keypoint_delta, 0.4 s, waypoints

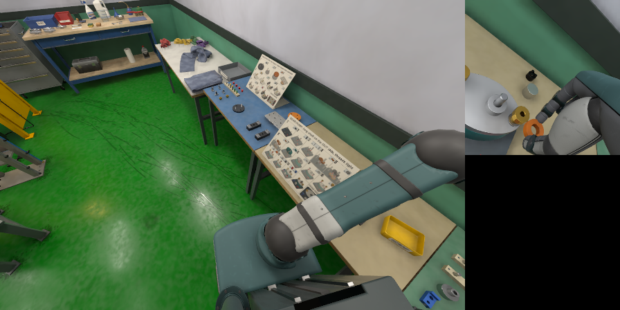R 715 682 319, 0 100 0, 93 0 36, 11, tips 15 29 124, 15 66 126, 7 45 63. Base. Camera 818, 0 80 60, 100 0 0

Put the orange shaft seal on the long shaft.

R504501560511500503489500498t501511497i502487497m500500500 B500500500
